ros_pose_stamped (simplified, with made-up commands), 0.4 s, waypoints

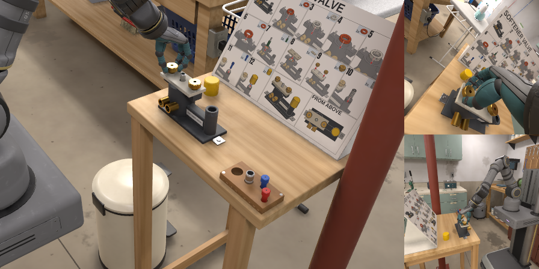R 527 130 102, 0 0 -100, 98 -19 0, 19, tips 10 23 104, 21 55 105, 4 55 105. Base. Camera -52 -610 644, 54 57 -62, 77 -64 7
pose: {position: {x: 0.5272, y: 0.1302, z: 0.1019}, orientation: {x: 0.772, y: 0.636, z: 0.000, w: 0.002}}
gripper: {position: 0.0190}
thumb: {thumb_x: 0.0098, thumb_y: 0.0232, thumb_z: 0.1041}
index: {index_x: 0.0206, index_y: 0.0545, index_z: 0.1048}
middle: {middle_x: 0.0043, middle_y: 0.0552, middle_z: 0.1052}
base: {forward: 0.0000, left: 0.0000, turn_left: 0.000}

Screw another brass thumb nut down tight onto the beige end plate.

pose: {position: {x: 0.5272, y: 0.1302, z: 0.1019}, orientation: {x: 0.891, y: 0.454, z: -0.001, w: 0.002}}
gripper: {position: 0.0049}
thumb: {thumb_x: 0.0177, thumb_y: 0.0492, thumb_z: 0.0941}
index: {index_x: 0.0180, index_y: 0.0419, index_z: 0.1002}
middle: {middle_x: 0.0043, middle_y: 0.0425, middle_z: 0.1000}
